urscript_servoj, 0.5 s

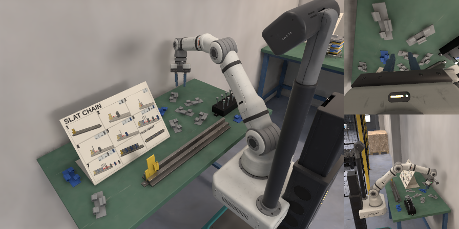R joints 14 40 67 11 88 35, 649 -97 121, -20 25 -95, -78 -63 0, 36. Torso joints 397. Base. Camera -250 730 782, 63 -52 -58, -67 -74 -6
servoj([0.2365, 0.7034, 1.1714, 0.1960, 1.5303, 0.6193])
rq_move(172)
set_torso([0.397])
set_base([0.000, 0.000, 0.0000])

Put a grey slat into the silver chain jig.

servoj([0.2364, 0.7002, 1.1616, 0.1959, 1.5426, 0.6218])
set_torso([0.382])
set_base([0.000, 0.000, -0.0004])
